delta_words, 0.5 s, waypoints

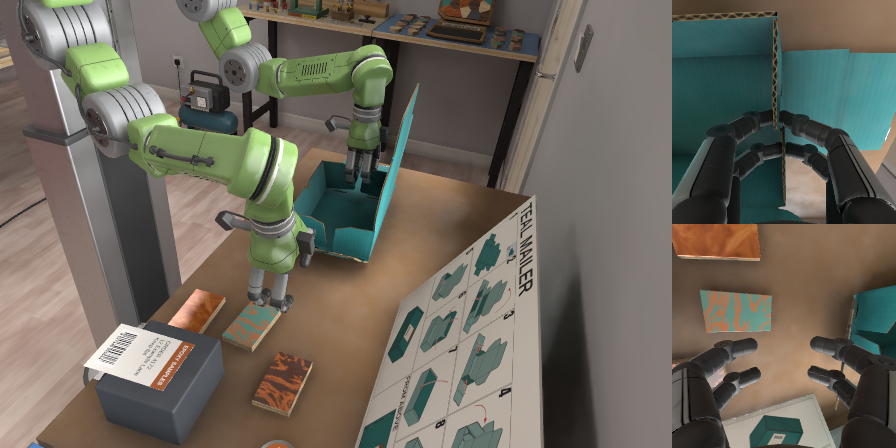R -45 513 564, 9 95 29, 29 -31 91, 53, tips 18 -34 134, 18 35 134, -18 34 134, -18 -35 134. L 96 549 957, 3 100 -2, 33 1 95, 0, tips 19 -1 141, 18 -14 144, -18 -7 134, -18 7 135. Base. Camera 593, 4 58 82, 100 -6 0

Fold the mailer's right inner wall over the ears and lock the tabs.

R right 24 down 24 away 27 tipaway 1 ccw 2 tipright 1 close 1i500500500m500500500r500500500 L left 2 down 5 away 1 tipaway 0t500486491i500516494m500510495r500489495 B500500500
